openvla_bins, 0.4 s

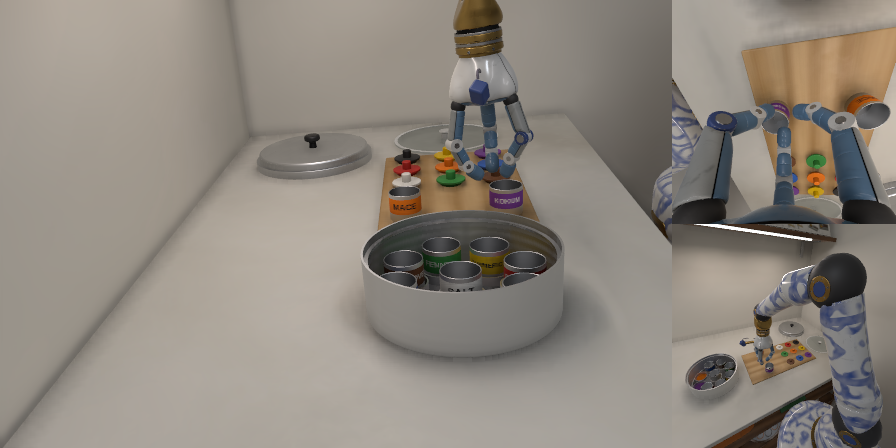R 208 -77 956, 17 94 31, -71 -10 69, 25, tips 0 -21 146, 17 10 146, -18 10 146. Base. Camera 388, -10 -92 -37

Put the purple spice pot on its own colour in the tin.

133 122 154 127 134 131 45 128 128 128 128 128 128 128 128 128 128 128 128
